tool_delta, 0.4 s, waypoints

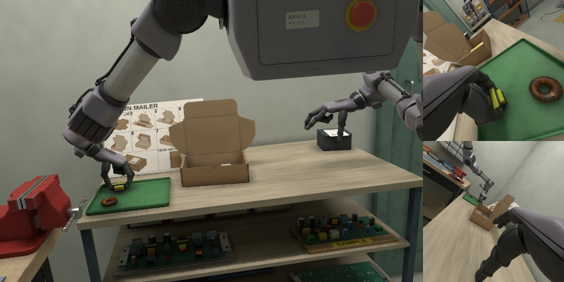R 369 270 1047, -41 91 6, -90 -41 14, 96, tips 15 -12 123, 26 106 124, 5 106 126, -11 40 66, -27 38 60. L -352 390 998, 0 100 0, -97 0 -24, 37, tips 14 -22 124, 23 -76 125, 5 -71 124, -11 -40 59, -27 -39 54. Base. Camera 1268, -2 25 97, 100 8 0

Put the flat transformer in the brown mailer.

R500501500t500500500i500500500m500500500r500499500l500499500 L507438437500500513485t503483496i499513498m500505499r500499497l500499497 B500500500
